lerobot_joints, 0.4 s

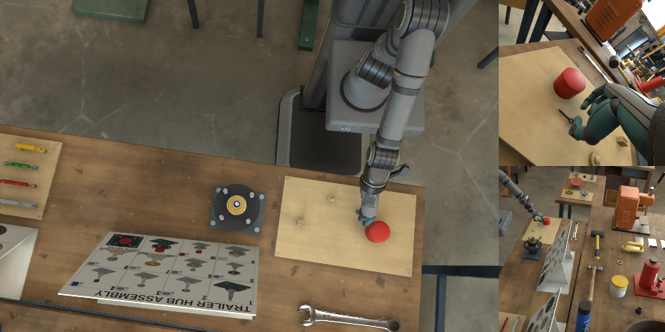R joints 26 -1 23 137 2 7 -1, 435 -6 32, 0 0 -100, 100 -6 0, 8, tips 15 25 90, 15 54 91, 5 37 62. Torso joints 503. Base. Camera 606 -317 1172, -23 -1 -97, -8 100 1
{"j1.pos": 25.7, "j2.pos": -1.5, "j3.pos": 22.9, "j4.pos": 137.2, "j5.pos": 1.5, "j6.pos": 7.0, "j7.pos": -0.8, "grip.pos": 10, "thumb_x.pos": 14.6, "thumb_y.pos": 25.0, "thumb_z.pos": 90.2, "index_x.pos": 14.6, "index_y.pos": 54.2, "index_z.pos": 91.2, "middle_x.pos": 5.3, "middle_y.pos": 36.5, "middle_z.pos": 62.3, "t1.pos": 503.3, "forward.pos": 0.0, "left.pos": 0.0, "turn_left.pos": 0.0}

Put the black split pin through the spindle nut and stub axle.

{"j1.pos": 14.1, "j2.pos": 3.0, "j3.pos": 11.4, "j4.pos": 137.9, "j5.pos": -18.0, "j6.pos": 2.1, "j7.pos": 18.1, "grip.pos": 10, "thumb_x.pos": 14.7, "thumb_y.pos": 25.0, "thumb_z.pos": 90.2, "index_x.pos": 14.3, "index_y.pos": 54.2, "index_z.pos": 91.2, "middle_x.pos": 5.3, "middle_y.pos": 36.6, "middle_z.pos": 62.3, "t1.pos": 503.3, "forward.pos": 0.0, "left.pos": 0.1, "turn_left.pos": 0.0}
